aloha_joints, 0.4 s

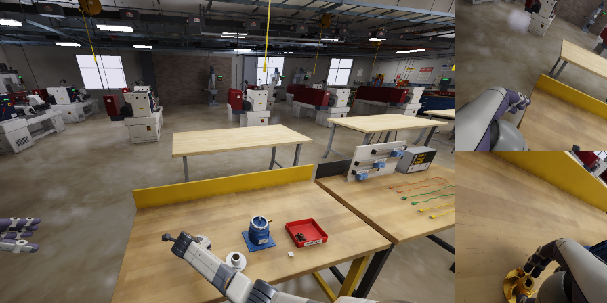R joints 32 8 -24 60 -17 -78 77, 643 -256 893, 0 0 -100, 56 -83 0, 31, tips 15 24 124, 24 70 125, 6 70 125, -10 41 66, -22 39 60. L joints 43 18 -3 107 48 -93 60, 611 144 1314, 9 -81 -58, -97 -20 14, 96, tips 15 12 123, 21 -106 124, 4 -106 125, -13 -107 122, -28 -104 102. Torso joints 897. Base. Camera 125 -53 1643, 75 -53 -40, -57 -82 0
[0.745, 0.306, -0.056, 1.862, 0.843, -1.615, 1.052, 1.00, 0.015, 0.012, 0.123, 0.021, -0.106, 0.124, 0.004, -0.106, 0.125, -0.013, -0.107, 0.122, -0.028, -0.104, 0.102, 0.558, 0.134, -0.419, 1.047, -0.303, -1.353, 1.346, 0.33, 0.015, 0.024, 0.124, 0.024, 0.070, 0.125, 0.006, 0.070, 0.125, -0.010, 0.041, 0.066, -0.022, 0.039, 0.060, 0.897, 0.000, 0.000, 0.000]

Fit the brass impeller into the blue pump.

[0.745, 0.306, -0.056, 1.862, 0.843, -1.614, 1.052, 1.00, 0.015, 0.012, 0.123, 0.021, -0.106, 0.124, 0.004, -0.106, 0.125, -0.013, -0.107, 0.122, -0.028, -0.104, 0.102, 0.557, 0.135, -0.418, 1.049, -0.303, -1.350, 1.344, 0.28, 0.015, 0.028, 0.124, 0.024, 0.065, 0.125, 0.006, 0.066, 0.125, -0.010, 0.041, 0.066, -0.022, 0.039, 0.059, 0.896, 0.000, 0.000, 0.000]
